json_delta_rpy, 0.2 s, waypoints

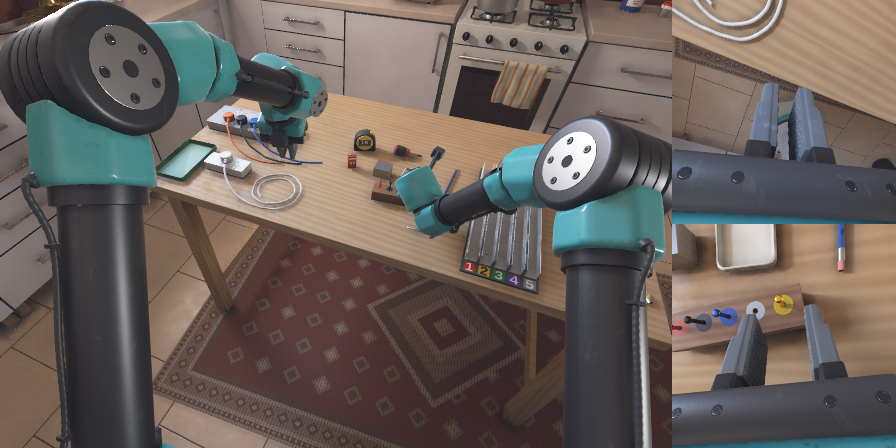R 799 -73 67, 72 -11 -69, -17 -98 -2, 34. L 721 252 218, 24 1 -97, 2 -100 0, 13. Camera 49 15 702, 68 13 -72, 18 -98 0

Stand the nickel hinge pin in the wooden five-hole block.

{"right": {"position": {"x": -17.8, "y": 4.0, "z": 5.7}, "rotation": {"roll": 4.4, "pitch": 6.1, "yaw": -11.6}}}
